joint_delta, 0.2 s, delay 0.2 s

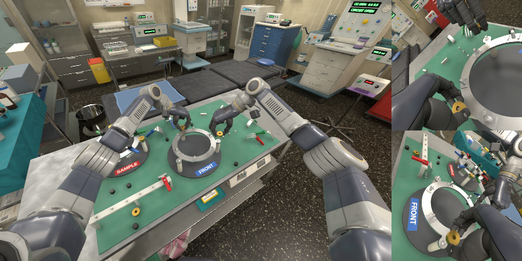R joints 19 80 -67 46 101 -85 -68, 600 -78 144, 0 0 -100, -4 100 0, 19, tips 15 30 124, 24 66 125, 6 63 125, -10 43 56, -22 42 51. L joints 16 72 -50 40 75 -74 -51, 672 105 105, 1 0 -100, -45 89 0, 12, tips 26 -35 123, 24 -62 125, 5 -62 124, -10 -43 56, -22 -42 51. Torso joints 589. Base. Camera 117 5 606, 73 4 -68, 6 -100 0

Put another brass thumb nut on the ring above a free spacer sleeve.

R490497498481496499491485t502508498i499494498m500498499r500500500l501499501 L496503502489504494492488t492486495i499507498m501507497r500500500l500500500 B500500500
